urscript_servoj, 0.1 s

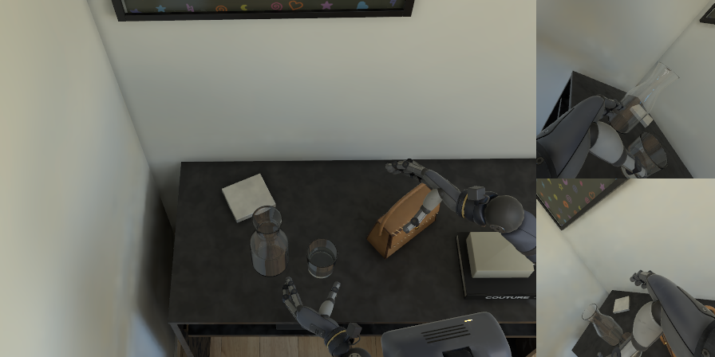R joints 55 35 -37 122 -114 62 -99, 486 10 384, -13 88 -47, 99 16 2, 96, tips 15 -26 114, 21 121 114, 4 121 116, -13 122 112, -28 118 91. L joints -14 22 -49 125 -77 -89 160, 395 182 108, 97 -5 -24, -6 -100 -4, 96, tips 15 12 123, 21 -106 124, 4 -106 125, -13 -107 122, -28 -104 102. Torso joints 671. Camera -163 239 1625, 49 3 -87, 1 -100 -3
servoj([0.9517, 0.6026, -0.6432, 2.1326, -1.9906, 1.0779, -1.7218]) # right
rq_move(0) # right
set_thumb([0.015, -0.026, 0.114]) # right
set_index([0.021, 0.121, 0.114]) # right
set_middle([0.004, 0.121, 0.116]) # right
set_ring([-0.013, 0.122, 0.112]) # right
set_little([-0.028, 0.118, 0.091]) # right
servoj([-0.2401, 0.3851, -0.8554, 2.1760, -1.3362, -1.5568, 2.7976]) # left
rq_move(0) # left
set_thumb([0.015, 0.012, 0.123]) # left
set_index([0.021, -0.106, 0.124]) # left
set_middle([0.004, -0.106, 0.125]) # left
set_ring([-0.013, -0.107, 0.122]) # left
set_little([-0.028, -0.104, 0.102]) # left
set_torso([0.671])

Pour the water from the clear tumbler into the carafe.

servoj([0.9356, 0.6002, -0.6481, 2.1360, -2.0133, 1.0627, -1.7173]) # right
set_thumb([0.015, -0.027, 0.114]) # right
set_middle([0.004, 0.122, 0.116]) # right
set_ring([-0.013, 0.123, 0.111]) # right
set_little([-0.028, 0.118, 0.092]) # right
servoj([-0.2438, 0.3780, -0.8630, 2.1719, -1.2749, -1.5220, 2.7850]) # left
